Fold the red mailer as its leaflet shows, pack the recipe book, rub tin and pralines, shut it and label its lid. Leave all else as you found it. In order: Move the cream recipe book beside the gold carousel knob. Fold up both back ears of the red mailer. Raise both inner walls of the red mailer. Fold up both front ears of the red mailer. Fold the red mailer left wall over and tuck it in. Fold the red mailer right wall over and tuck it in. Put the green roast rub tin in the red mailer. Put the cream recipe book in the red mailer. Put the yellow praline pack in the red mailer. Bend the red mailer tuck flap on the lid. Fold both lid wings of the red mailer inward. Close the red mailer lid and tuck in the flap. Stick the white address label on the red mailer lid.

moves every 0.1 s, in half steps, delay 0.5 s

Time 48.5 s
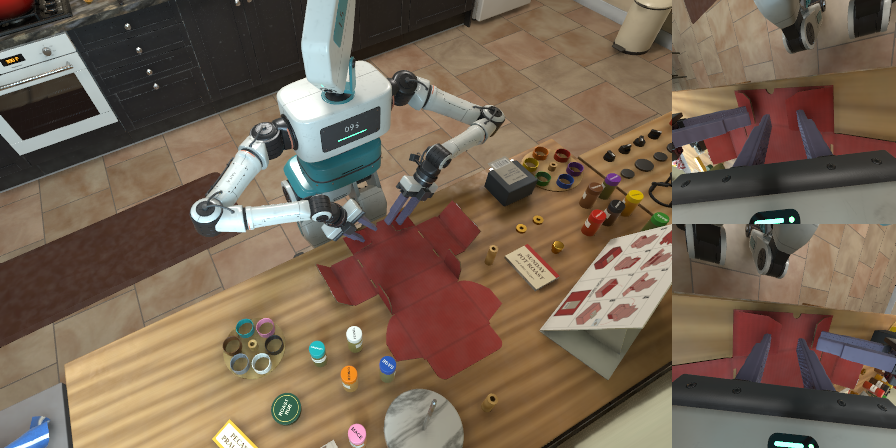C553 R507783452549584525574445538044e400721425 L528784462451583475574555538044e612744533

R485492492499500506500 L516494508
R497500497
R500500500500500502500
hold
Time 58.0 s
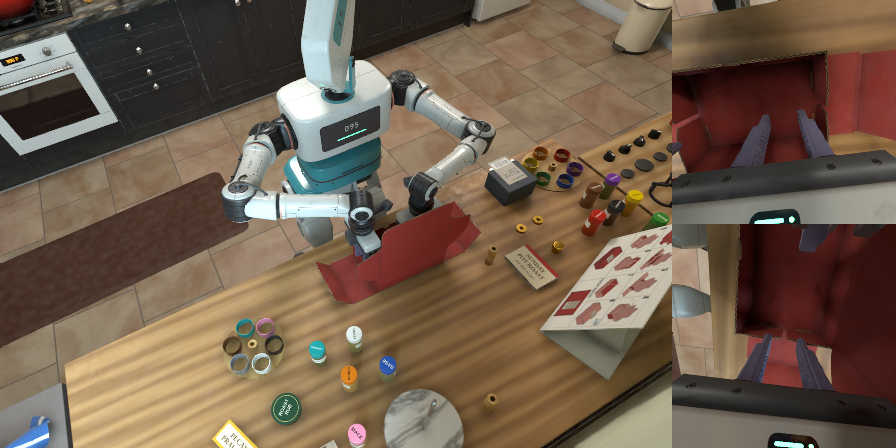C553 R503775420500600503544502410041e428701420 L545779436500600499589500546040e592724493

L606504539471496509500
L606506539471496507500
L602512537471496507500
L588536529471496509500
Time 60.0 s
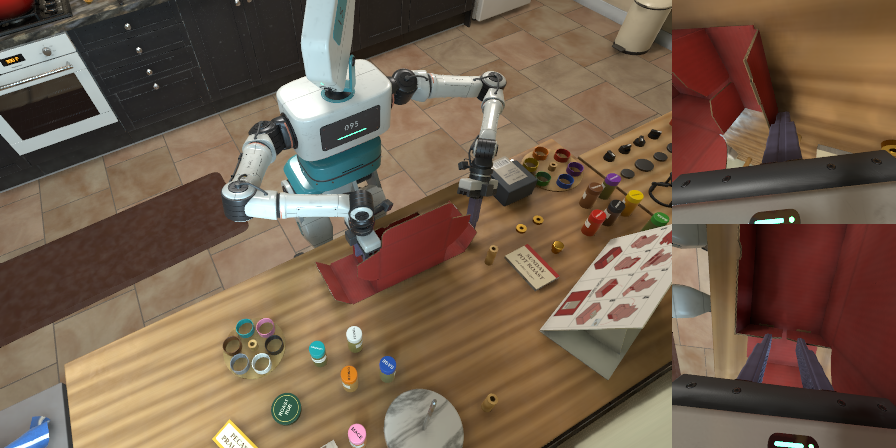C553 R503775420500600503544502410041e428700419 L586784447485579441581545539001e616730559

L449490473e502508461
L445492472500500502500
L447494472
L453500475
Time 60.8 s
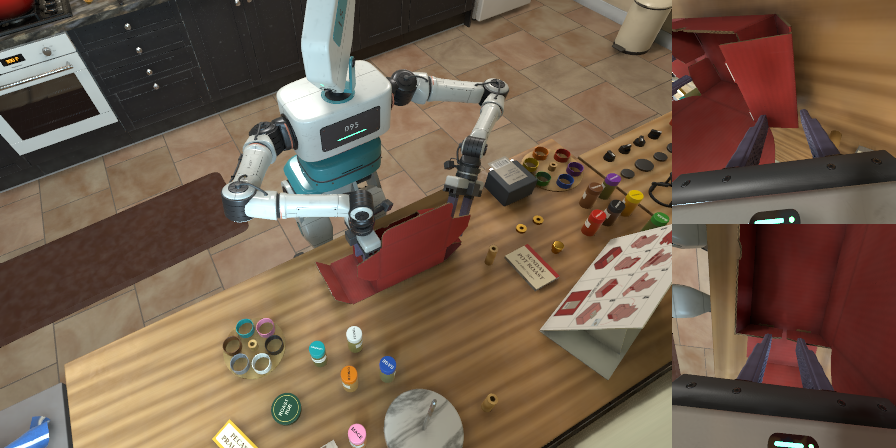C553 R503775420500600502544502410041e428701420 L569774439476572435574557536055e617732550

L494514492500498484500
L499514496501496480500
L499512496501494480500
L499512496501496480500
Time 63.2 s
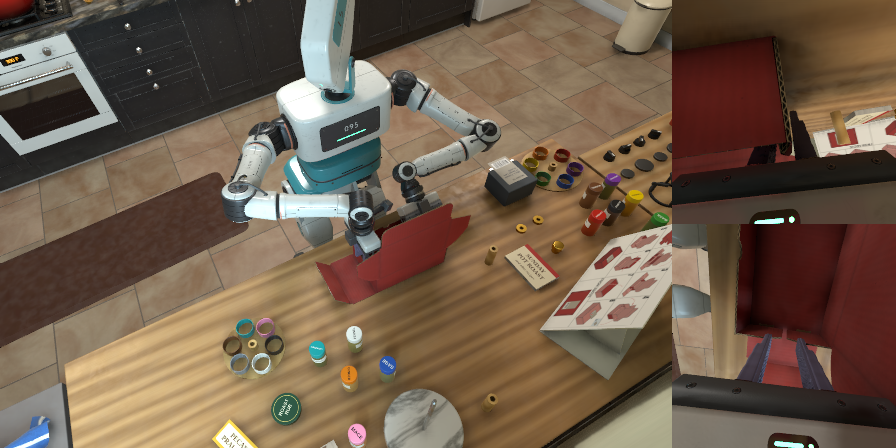C553 R503775420500600503544502410041e428701420 L562787434537562431589498546021e604743514

hold
hold
R502502499500500500500 L502504499500500500500
hold
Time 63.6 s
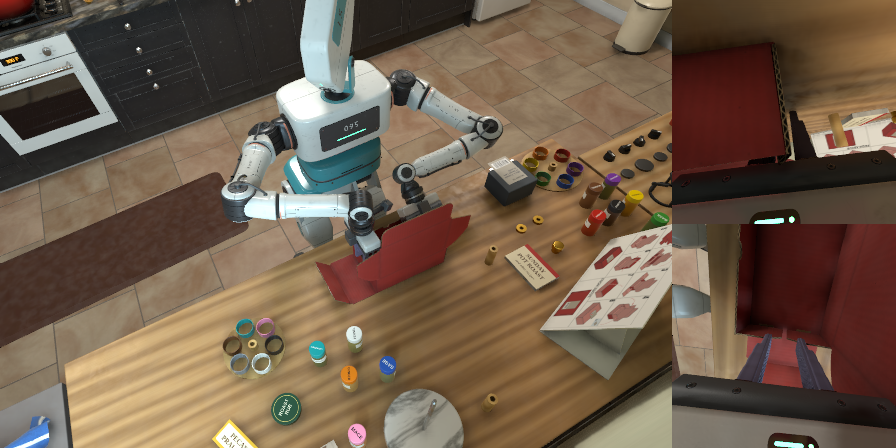C553 R503775420500600502544502410041e428701420 L563789434539562432588497548020e605736511

hold
hold
hold
L502504499
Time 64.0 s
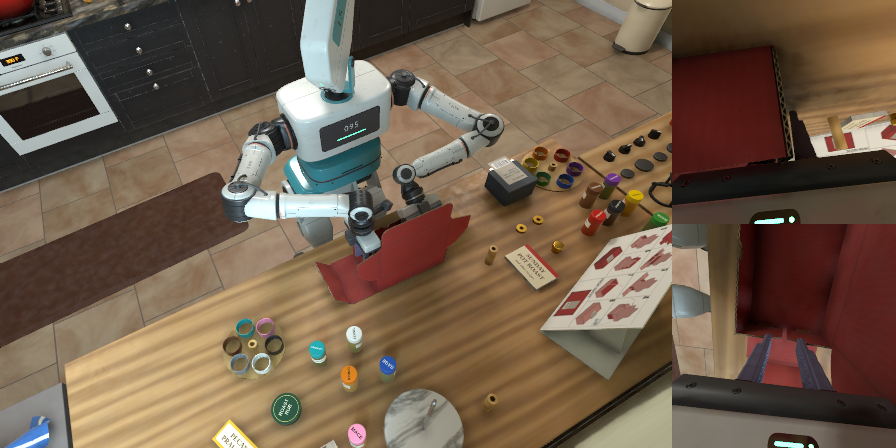C553 R503775420500600502544502410041e428701420 L563789434539564434588497548020e604734510

R498508500
R496516499501500502500 L509514498493502496500
R494526500503502505500 L513526499487504495500e501478496
R494530500502502507500 L520534503489502493500e500448484
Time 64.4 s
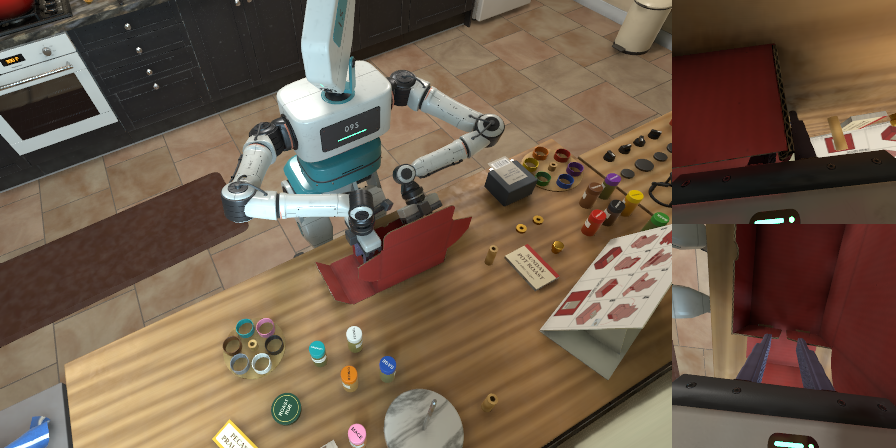C553 R503774419501600502544502410042e428701420 L563789434539565434587497548020e604733509

L521536507e500470492
hold
hold
hold
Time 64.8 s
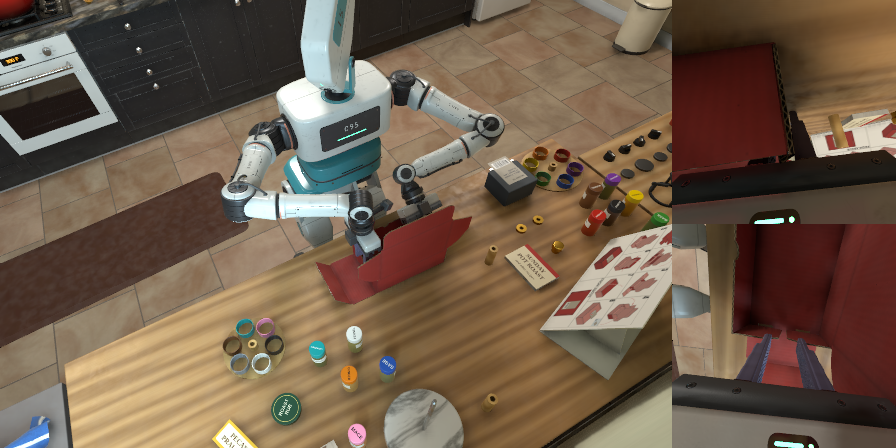C553 R503775419501600502544502410042e428701420 L563789434539562432588498548020e604734510

hold
L520534503e501508502
L522536504487502493500e499502498
L522538504e497500495
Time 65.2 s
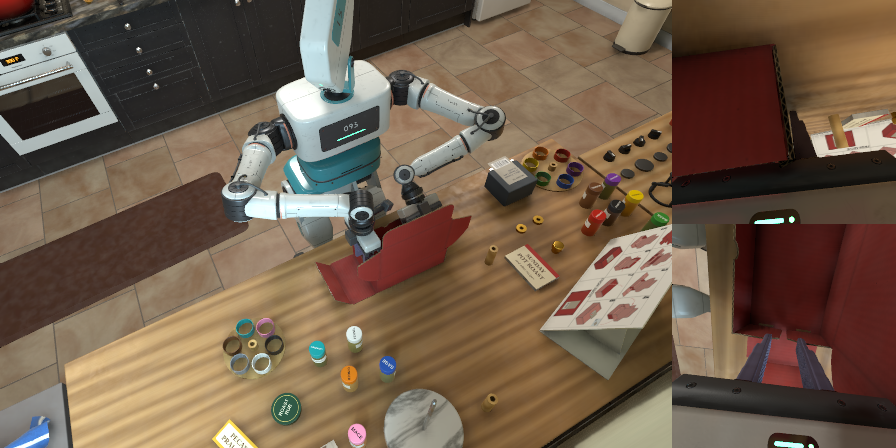C553 R503775419500600502544502410041e428701419 L563789434539562432588497548020e603724506

L523542506489502493500e499506498
Le500514500
hold
hold
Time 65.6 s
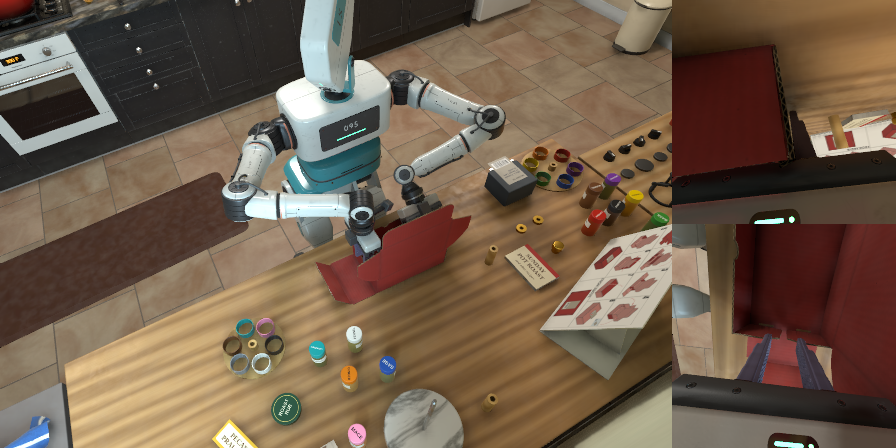C553 R503775419500600502544502410041e428701419 L563789434539562432588497548020e603722505

hold
L519532507497502497500
L515520506500502498500
L516508502499502498500
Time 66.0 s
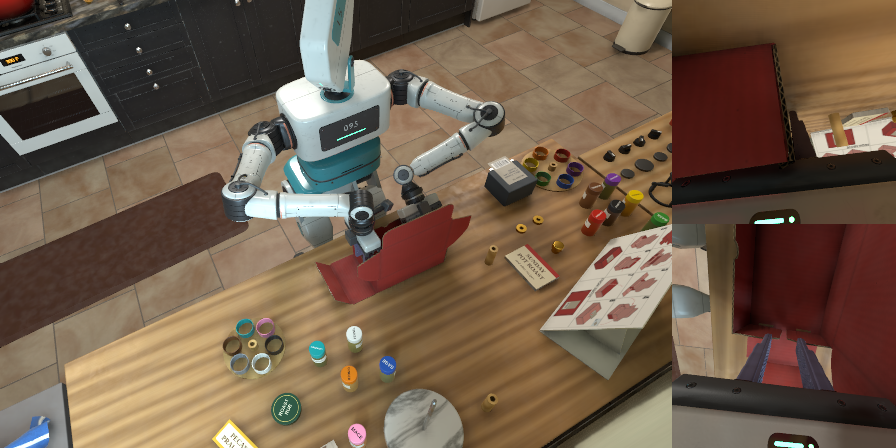C553 R503775419500600502544502410041e429701419 L563789434539561431588498548020e602718503

L515500500495502497500
L513500497
hold
hold
hold
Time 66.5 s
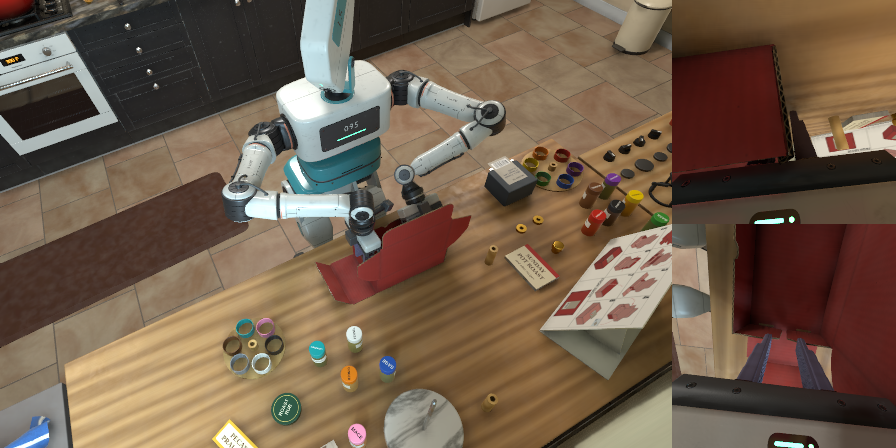C553 R503775419500600502544502410041e428701420 L563790434538565434588497548021e602716503

L511510499
L512516501495500497500
L512522501495500497500
L514528502495500497500
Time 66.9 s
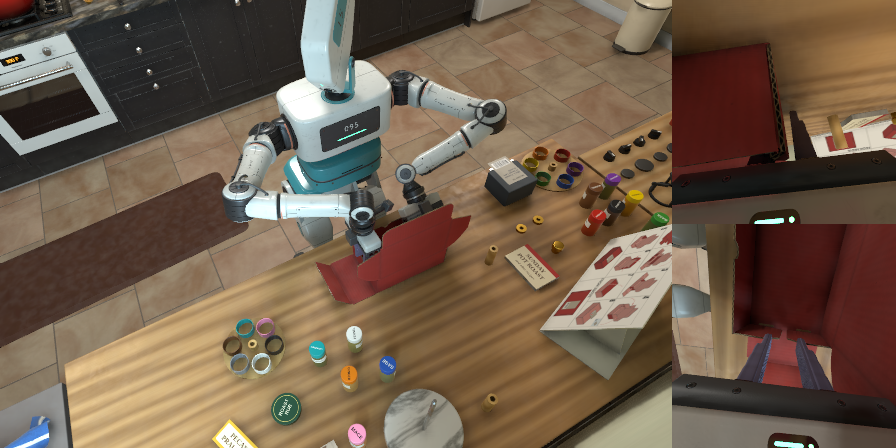C553 R503775419500600502544502410041e428701420 L563789434538564433588497547020e602716504

R496528499 L514530502493500496500
L515532504
L515534504493500494500
hold
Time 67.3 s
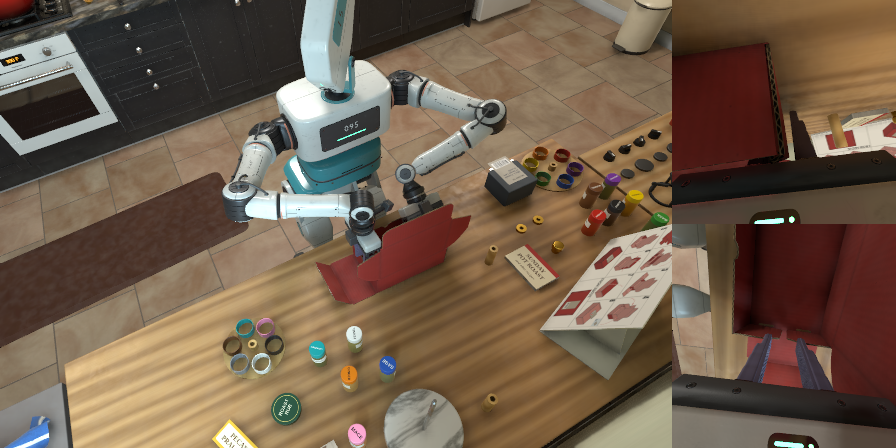C553 R503775419500600502544502410041e428701420 L563789434538562432588497547020e602716504

L516530502491500494500
L516530502
hold
hold
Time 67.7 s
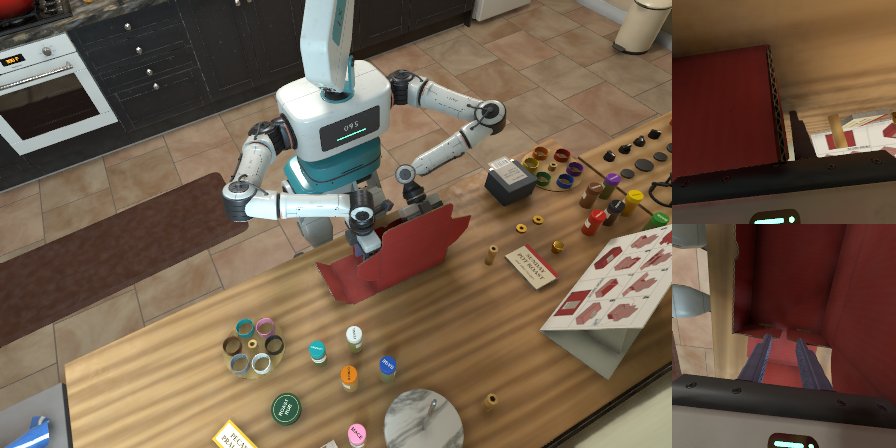C553 R503775419500600502544502410041e429701419 L563789434538562431588498547020e602717504

R481504501503500505460 L510522501491500494500
R467482500501496504500 L506516500493502494500
R456468495492478498500 L501514496490506498500
R454460480480458491500 L498512493488508499489
R448474468476448490500 L500514494490506499500
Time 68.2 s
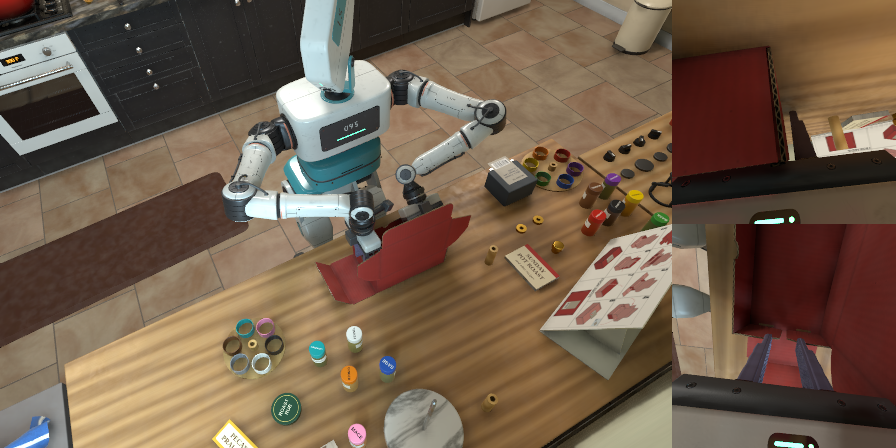C553 R503775419500600502544502410040e429701419 L563790434538563432588498547020e603717504

R449488458476446490500 L503518497
R450498452474446489500
R451502450474446489500e406524538 L506520500493500496497
R451504450474444489500
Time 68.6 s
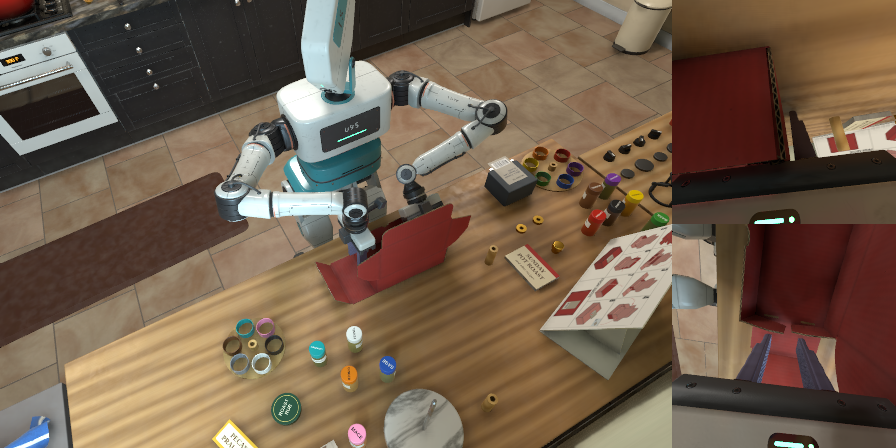C553 R497771419500600500550500413042e422700421 L563790434536564432589499545020e603716505

R453504451474444489500
R455508451474444489500
R459512452473444491500
R467528459473444491500
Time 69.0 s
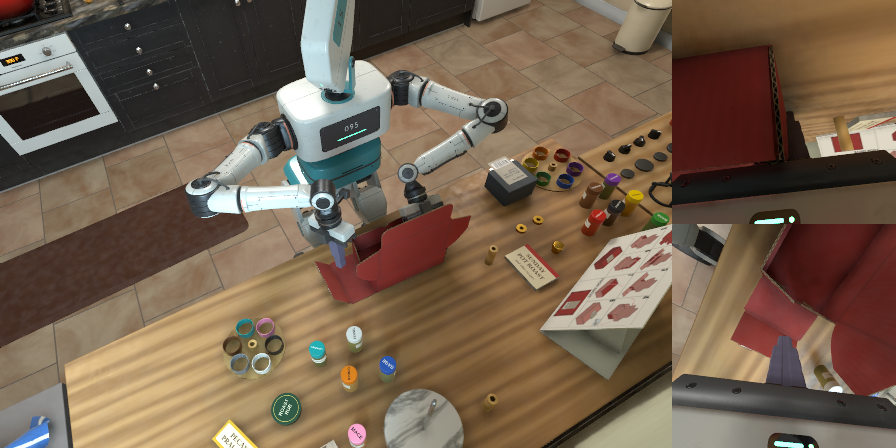C553 R485767411512598482579480442000e402702426 L562790434533563430590501543010e604716506

R478542463474446489500
R492554475478452490500
R505562487481462493500
R512566493488480497500
